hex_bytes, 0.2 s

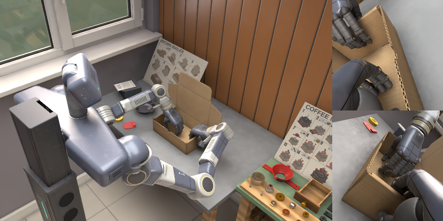R 157 1134 1209, -10 97 23, -65 -24 72, 18, tips 15 34 123, 21 66 126, 4 67 125, -13 68 121, -28 67 109. L 35 1155 1312, -9 99 7, -81 -12 57, 35, tips 15 -22 125, 21 -73 126, 4 -72 125, -13 -72 122, -28 -75 109. Base. Camera 1175, 0 61 79, 100 -1 0

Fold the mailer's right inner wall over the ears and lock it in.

800800800800800800F848008197F47FE7EE7FD8008008008008008008008008008008008008008008009958008008007FF80F802800800800800800800800800800800800800
